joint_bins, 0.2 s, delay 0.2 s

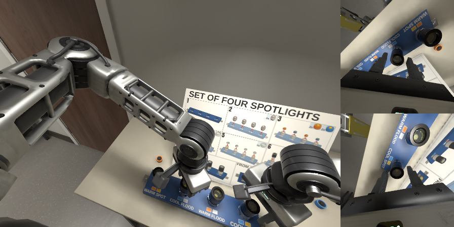R joints 58 52 -79 136 -113 94 135, 281 -160 85, 0 1 -100, 80 60 0, 52. L joints 94 16 -112 120 83 -70 -128, 291 20 85, 0 0 -100, 80 60 0, 52. Torso joints 428. Base. Camera 120 23 508, 71 20 -67, 27 -96 0

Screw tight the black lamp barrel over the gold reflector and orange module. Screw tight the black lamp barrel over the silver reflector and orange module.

136 115 129 127 136 135 111 122 133 140 132 137 133 124 151 121 128 128 128 128
